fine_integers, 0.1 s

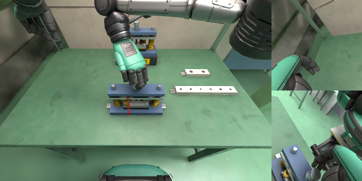R 409 -2 175, 1 -3 -100, -87 -48 1, 28, tips 15 25 125, 24 68 126, 6 69 126, -10 40 66, -22 39 59. L 521 285 260, -1 1 -100, -71 -71 0, 62, tips 15 -8 124, 23 -85 125, 6 -86 126, -10 -40 66, -21 -39 60. Base. Head 0 44. Camera 137 1 464, 62 0 -78, 0 -100 0
40880,-206,17512,26910,-15850,327,2838,1526,2507,12462,2382,6803,12595,607,6887,12604,-972,3981,6605,-2163,3857,5919,52137,28458,26047,-29000,12000,134,6235,1498,-813,12433,2343,-8532,12546,604,-8563,12562,-971,-3980,6607,-2122,-3864,5997,0,0,0,12,7713

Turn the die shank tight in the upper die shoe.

40892,-210,17489,26326,-16775,306,816,1520,3015,12412,2381,6105,12543,607,6236,12553,-976,3972,6606,-2144,3860,5925,52162,28416,26044,-28997,11998,138,6245,1494,-753,12490,2345,-8513,12546,605,-8545,12559,-974,-3985,6609,-2103,-3860,6006,-10,7,3,10,7713
